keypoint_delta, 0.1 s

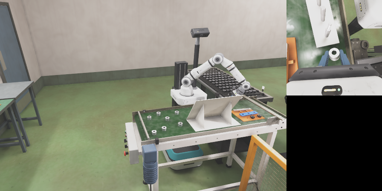R 867 889 1771, -47 86 20, -13 -30 95, 35. Base. Camera 932, -1 41 91, 100 3 0

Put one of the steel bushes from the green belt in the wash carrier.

R492494491525507518519512490 B500500500
